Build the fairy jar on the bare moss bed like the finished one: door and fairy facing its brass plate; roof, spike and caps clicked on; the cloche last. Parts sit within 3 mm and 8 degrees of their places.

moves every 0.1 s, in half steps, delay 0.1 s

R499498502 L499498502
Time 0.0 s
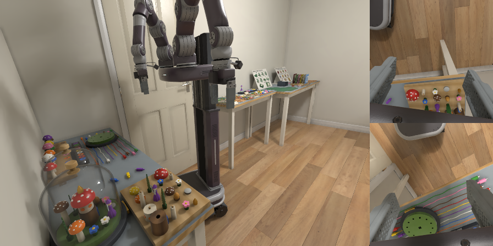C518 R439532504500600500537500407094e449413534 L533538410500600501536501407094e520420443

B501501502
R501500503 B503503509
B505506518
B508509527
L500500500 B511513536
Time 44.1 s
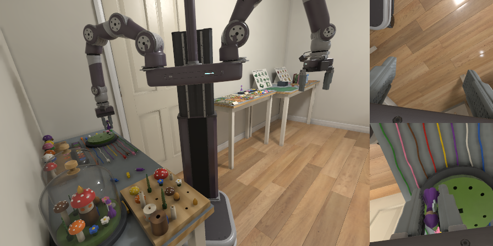C518 R378579490501600500417500444022e393454486 L645538447499600500600501491094e610420450

R465516563
R468530558
R478540541
R487542522
R493536508
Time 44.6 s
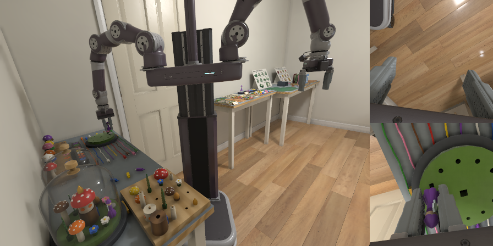C518 R371587503501600499417500444022e393463494 L645538447499600500600501491094e610420450

R500520500
R501506498
hold
hold
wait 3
R501498494
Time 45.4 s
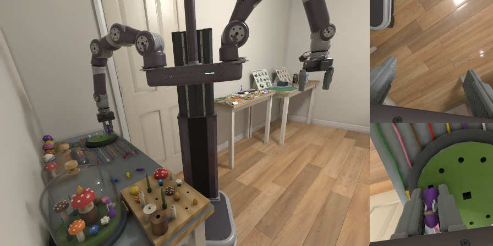C518 R370591504501600500417500444022e393468495 L645538447499600500600501491094e610420450

hold
hold
hold
R500506500
R502514501
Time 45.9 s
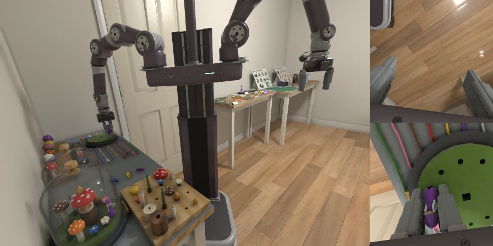C518 R371591503501600500417500444022e393468494 L645538447499600500600501491094e610420450

R502518501
R500516500
R499510497
hold
hold
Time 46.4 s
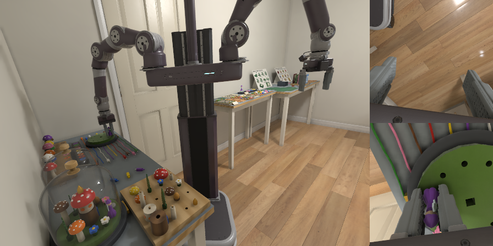C518 R371595503501600500417500444022e393472495 L645538447499600500600501491094e610420450

hold
R500504500
R500508500500500500510
R501506498500500500508
hold
hold
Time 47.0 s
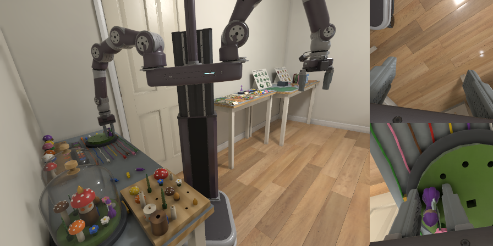C518 R371596503501600500417500444030e393473495 L645538447499600500600501491094e610420450

R501496498
R501480498
R501458498
R498434499
R500420496
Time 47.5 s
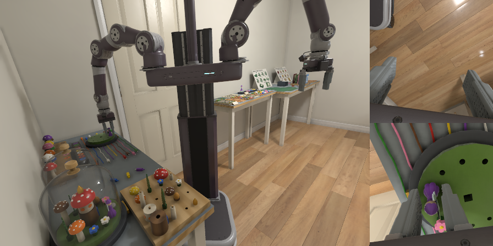C518 R371590503500600500417500444030e393469495 L645538447499600500600501491094e610420450

R506418490
R511426481501498498500
R522446462501496498500
R535464442500494500500
R547478421500490500500
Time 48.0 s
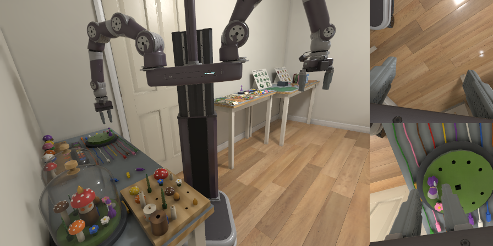C518 R374572498500600501418500443030e396450491 L645538447499600500600501491094e610420450

R554486409498488499500
R552492412499490497500
R547494421498492499500
R546494423500490500500
R553494415500490500500
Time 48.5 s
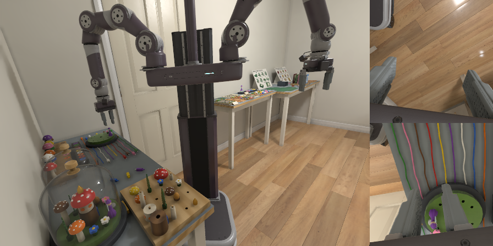C518 R387569477500600500423500436030e397442477 L645538447499600500600501491094e610420450

R558492406501488498500
R558492402501488498500
R558490402498488499523
R558490402498488499500
R560492403498488499500
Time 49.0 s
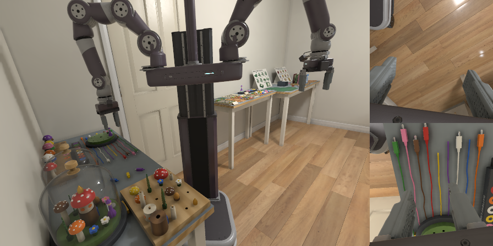C518 R403566452500600501431501428053e399439455 L645538447499600500600501491094e610420450

R560492403498488499500
R558492402497488501500
R557492404497488498500
R557492404497488498500
R557490404498488499500
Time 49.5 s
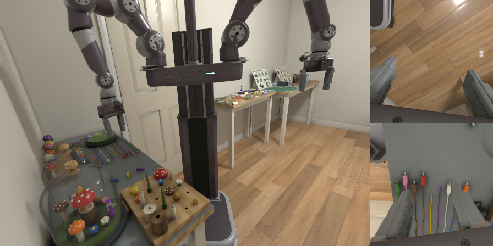C518 R419564427500600501439501421053e413437427 L645538447499600500600501491094e610420450

R557490404498488499500
R558492402498488499500
R558492402498488499500e574494442 Le498500499
R557490404498488499500e569494450
R556490403498488499500e570498465
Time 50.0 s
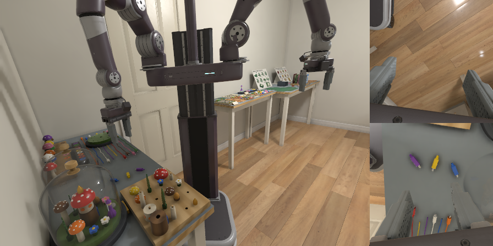C518 R435562402499600501448501415053e435435407 L645538447499600500600501491094e610420450

R555490400498488499500e567502473
R555488400500488500500e565506476
R558488399498488499500e558506474
R558492402498488499500e551516472
R558496402498488499500e547524472
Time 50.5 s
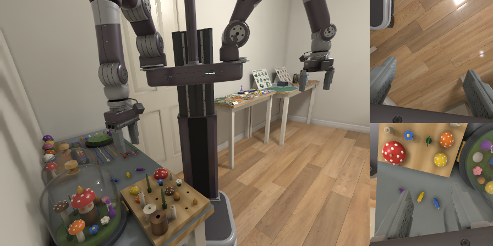C518 R451559376499600501457500410053e452435399 L645538447499600500600501491094e610420450

R557504404498490499500e543534470
R555516407499490497500e539550470 Le502500501
R554532409499488497500
R552546412498488499500
R548556419498490499500
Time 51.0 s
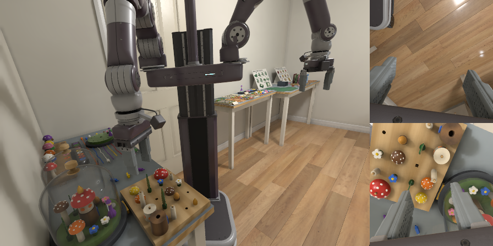C518 R466564352500600502467501406053e463446391 L645538447499600500600501491094e610420450

R543564428498492499500
R534566443497494498500
R522566462496496500500
R511560481
R504548493498498499500
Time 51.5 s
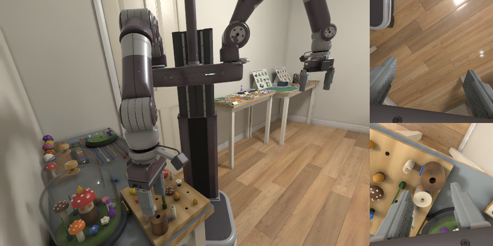C518 R476581337499600501472501404053e470472385 L645538447499600500600501491094e610420450

R499534497
R498516499
hold
R499500502
hold
hold
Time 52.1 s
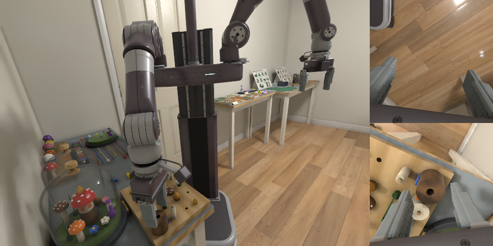C518 R476587336500600501473501404053e470481385 L645538447499600500600501491094e610420450

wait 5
R499498506
hold
R498498503
hold
hold
R499510502498500499500
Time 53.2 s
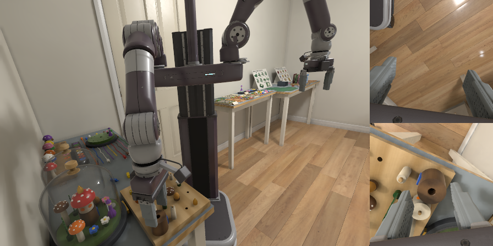C518 R476587337500600501473501404053e470480385 L645538447499600500600501491094e610420450

R499522502
R496524502
R497518501
R499510502
hold
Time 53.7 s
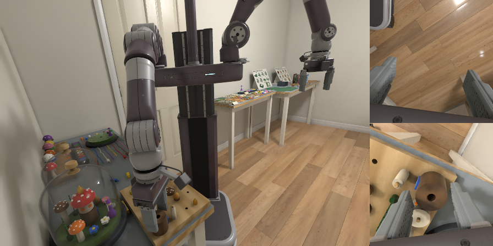C518 R476592337500600500473500404053e470485385 L645538447499600500600501491094e610420450

hold
R499498502497500501493
hold
R498498503500500500500
R496498502500498500493
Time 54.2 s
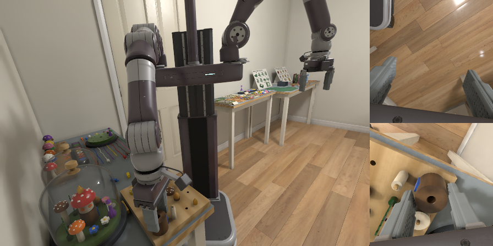C518 R476592337500600499473499404046e470485386 L645538447499600500600501491094e610420450

hold
R499498502500500500493
hold
hold
hold
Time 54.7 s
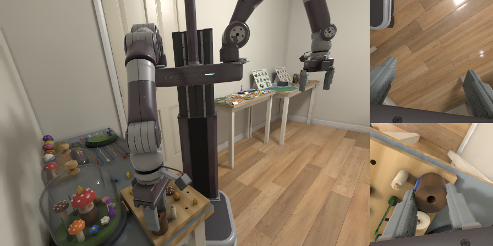C518 R476592337500600500473499404041e470485386 L645538447499600500600501491094e610420450

hold
R499480502
R499456502
R499432502
R498414503
R495402509
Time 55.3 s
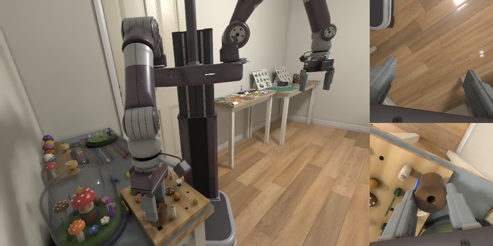C518 R476582337500600499474499404041e470476385 L645538447499600500600501491094e610420450

R489398514
R477408531
R464420549
R453428567
R447434578
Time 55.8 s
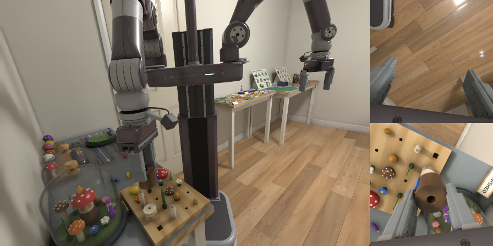C518 R471559344500600499474499404041e467450389 L645538447499600500600501491094e610420450

R442438582
R439444583
R438458589
R435474594
R432490595
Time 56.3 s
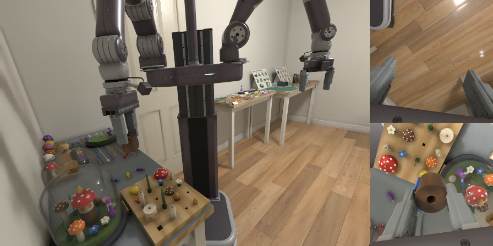C518 R455545365500600499474499404041e458429401 L645538447499600500600501491094e610420450

R432502595
R432510595
R431512596
R432512595
R431512596502502501500
